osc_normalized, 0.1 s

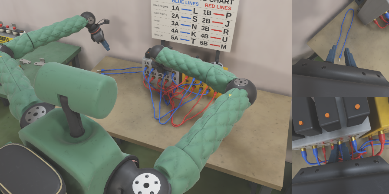R 843 245 120, 47 12 -87, 24 -97 0, 12. L 784 634 181, 32 -27 -91, -64 -76 0, 27. Base. Camera -256 -527 1076, 58 49 -65, 62 -78 -3

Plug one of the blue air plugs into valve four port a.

[0.013, 0.004, -0.003, 0.000, 0.000, 0.000, 1.00, 0.000, 0.000, 0.000, 0.000, 0.000, 0.000, 0.50, 0.000, 0.000, 0.000]
